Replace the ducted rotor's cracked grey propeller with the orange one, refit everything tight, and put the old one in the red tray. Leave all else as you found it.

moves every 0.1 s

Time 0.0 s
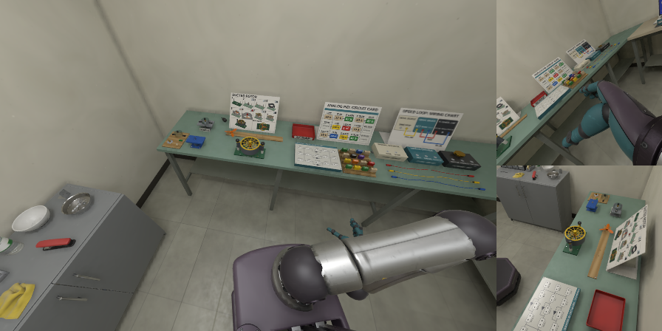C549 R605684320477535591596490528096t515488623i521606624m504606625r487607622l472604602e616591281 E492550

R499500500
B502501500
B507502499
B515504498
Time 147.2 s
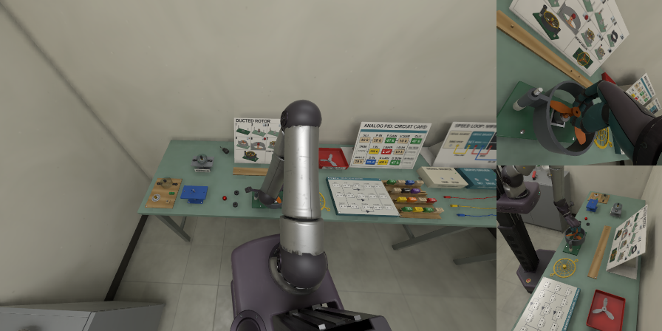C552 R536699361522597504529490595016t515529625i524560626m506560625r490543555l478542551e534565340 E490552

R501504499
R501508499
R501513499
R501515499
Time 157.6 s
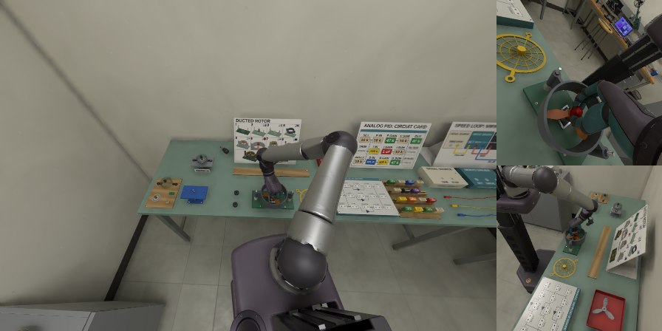C552 R536700361500600500539500408017t515529624i524560625m507562625r490542556l478541551e573592342 E490552

R500501498500572501500e541510477
R500500498500577501500
R499500498500579501500
R499500498500580501500
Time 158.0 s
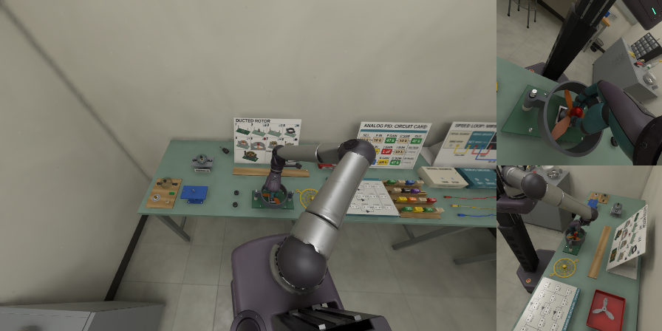C552 R535701361500600501463501407017t515529624i524560625m507562625r490542556l478541551e585594334 E490552

R499500499500580501500e547495453
R499500499499579501500
R499500499500577501500
R499500499500574501500
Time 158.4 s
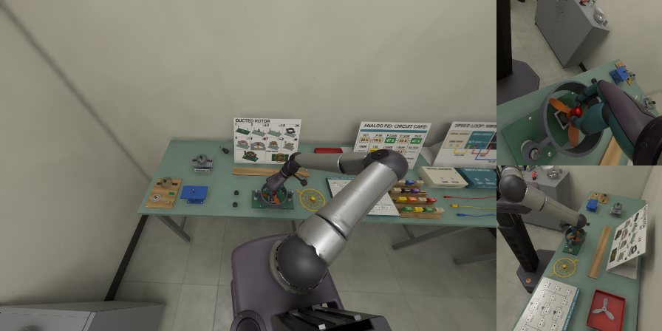C552 R535701361501600500406501465017t515529624i524560625m507562625r490542556l478541551e598591321 E490552

R499500499500571501500t503517496r500501499
R499500499500569501500
R499500499500566501500
R500501498500564501500
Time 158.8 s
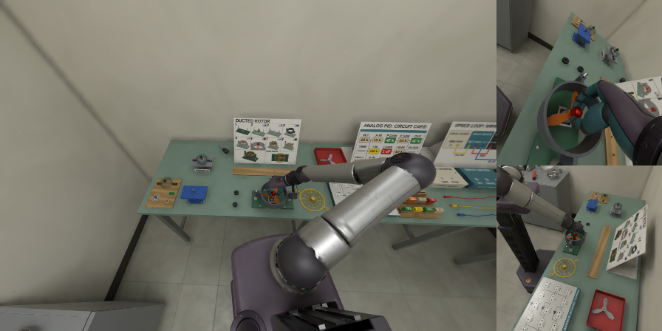C552 R534701362500600500407500537017t515528625i524559625m507561624r490543556l478541551e601583312 E490552

R500501498501561501500
R499501498501560500500e481485515
R499500499500559500500
R499500499500559500500
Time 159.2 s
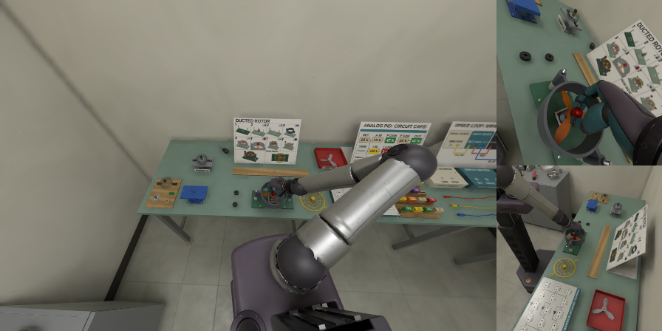C552 R534700362499600500448499585017t515528625i524559625m506561624r490543556l478541551e596577315 E490552

R500501499500559499500e479508532
R500501498500560499500
R500501498500562499500e477524539
R500501498499565499500
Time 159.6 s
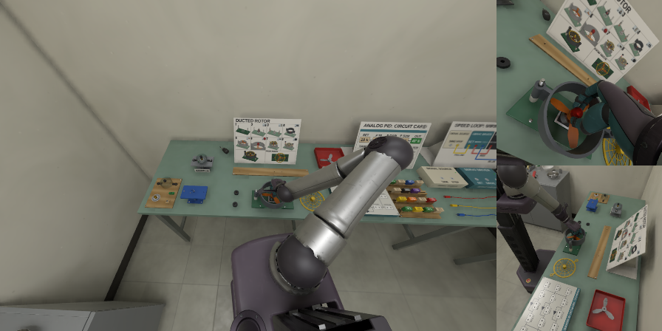C552 R535701362499600501509500600017t515528625i524558625m506561624r490543556l478541551e590580325 E490552

R500501498499568499500t504519494i499496498e473535540
R499501498499571499500
R499501498499573499500e476542533
R499500498499575499500
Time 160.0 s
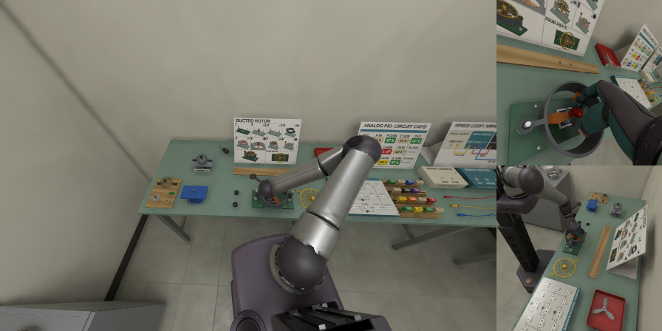C552 R535701362499600501573500568017t515529624i524559624m506561624r490543556l478541551e583590336 E490552

R499500498499577499500e484542522
R499500498499579499500
R499501498499580500500
R499501498499580500500
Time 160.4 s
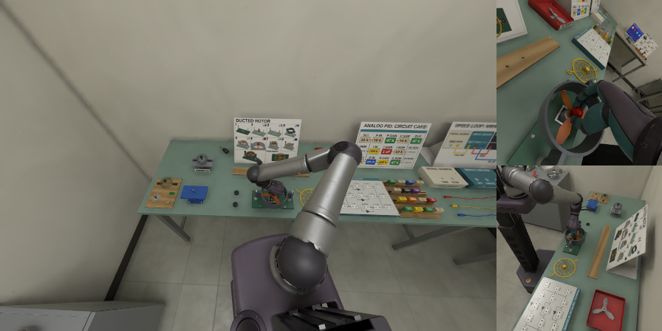C552 R536701362500600501600500492017t515529624i524560624m506562625r490543556l478541551e579602341 E490552

R500501498499581500500t504516495i499494498e504520500
R500500498499581500500
R500500498500581500500
R500500498500581500500
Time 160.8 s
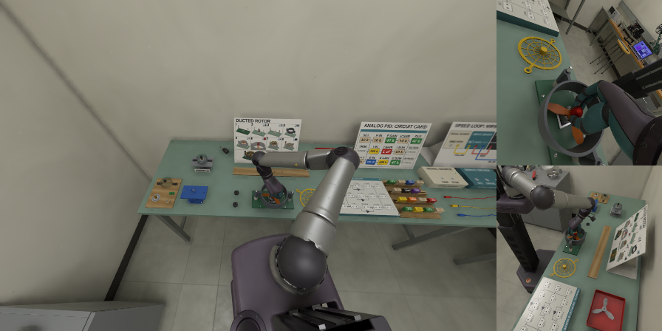C552 R536701361500600501560500420017t517529624i524560625m507562625r490543556l478541551e581608340 E490552

R500500499500581501500
R500501499500581501500e542518466
R500501499500582501500t501516495i498493498
R500501498499582501500
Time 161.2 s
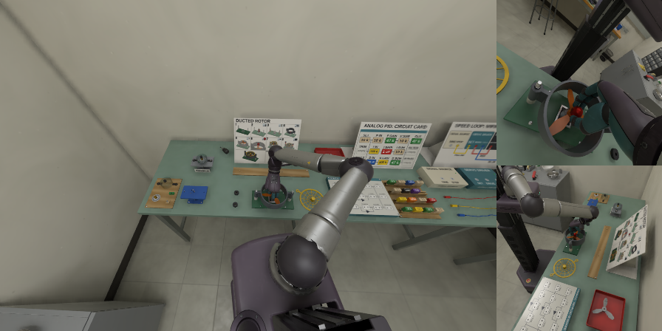C552 R536701361501600501479501402017t517529624i524560625m506562624r490543556l478541551e593613331 E490552

R499501498499582501500e549514442
R499500499500581501500
R499500499500581501500
R499500499500581501500
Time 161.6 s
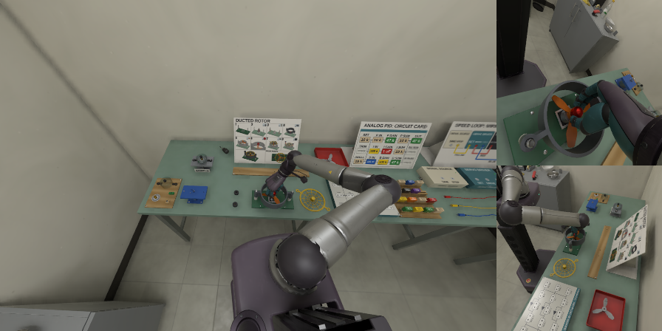C552 R535701361501600500412501452017t516529624i523560625m506561624r490543556l478541551e606614314 E490552

R499501499500580502500
R499501499501576502500e513453464
R500500498501558502500
R500499498501536502500
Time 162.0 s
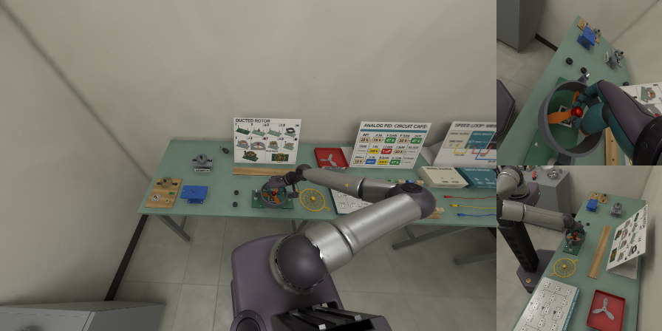C552 R535701361501600500404501529017t516529624i523560625m506562624r490543556l478541551e612602302 E490552

hold
R500500498
hold
Rt501516496
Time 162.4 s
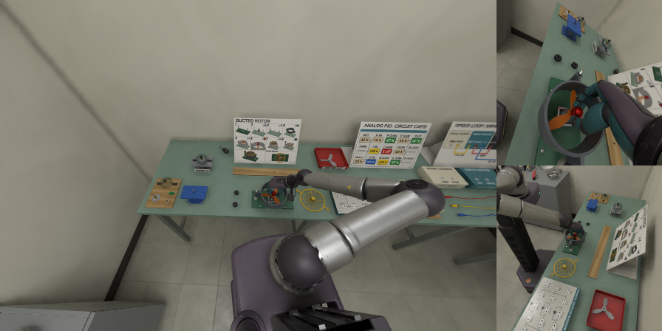C552 R535701361500600500410500543017t516529624i523560625m506562625r490543556l478541551e611598301 E490552

hold
Rt501514496i499494498m499492497
Rt500506499i500498500m500497499
R500501498500498500500t500499500i500501500m500501500
R500501499500490500500t500497500i500503500m501503500
R499501499500478500500t501495500i500504500m500504500
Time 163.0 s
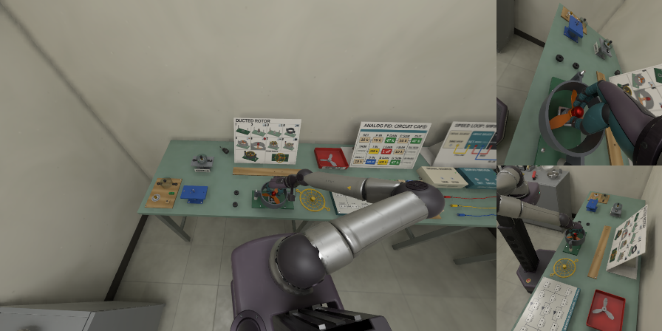C552 R535701361500600500408500538022t515527624i523563625m507565625r490543556l478541551e612599300 E490552

R500500500500460500500i500504500
R500498500500442500500t500498500i500504500m500503500r500499501l500499501
R500498500500429500500i500503500r500499502
R499497500500422500500i500503500r500500505l500499504
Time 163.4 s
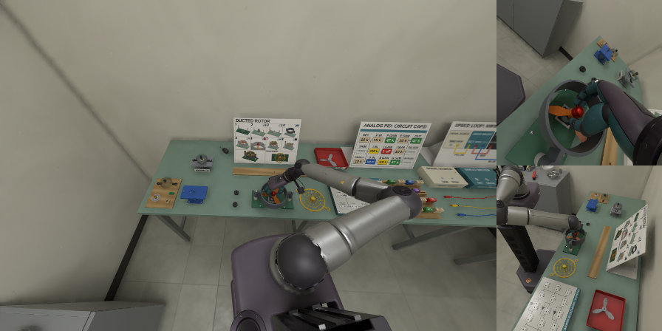C552 R535701361501600500400501491029t516524624i523567625m507568625r490542557l478541551e611612305 E490552

R499497500500420501500t499500500m500501500r500499504l501499504
R499497500499419500500r500499507l501499506
R499497500499418500500
R499498500499418499500r500499504l501500504e451496557
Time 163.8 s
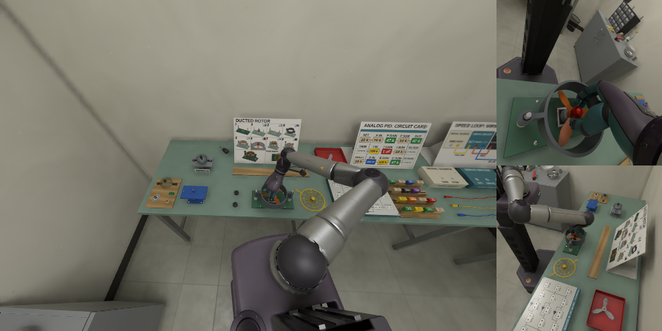C552 R535701361499600501451501413030t515524624i523569625m507569625r490541565l479539558e600615323 E490552

R499498500499418499500r500500502l500500502
R499498500499418499500r500500501l500500501
R499498500500418499500e457485535
R499498500500418498500
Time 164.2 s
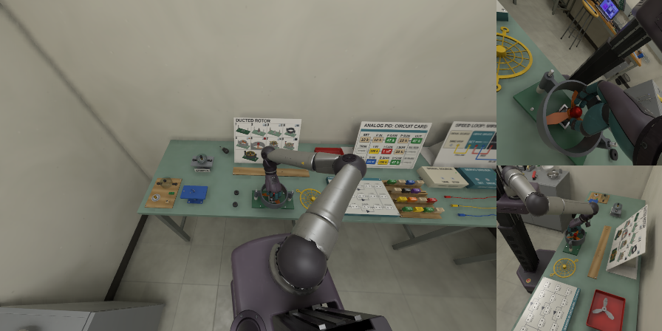C552 R535701361499600500535501406030t515524624i523569625m507569625r490540566l478539560e587612336 E490552

R499499500500418498500
R500498500501418498500e476475514
R500499500500419499500
R499499500500419499500
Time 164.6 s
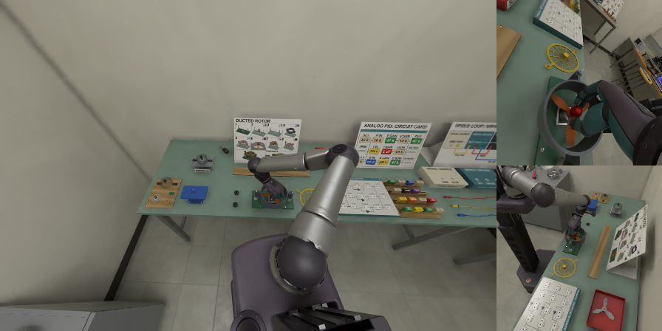C552 R535701361499600500590501457030t515524624i523569625m507569625r490540566l478539560e579605341 E490552

R500499500500419499500e497467496
R499498499501418499500
R499498498501418500500e513463481
R499498498500418500500
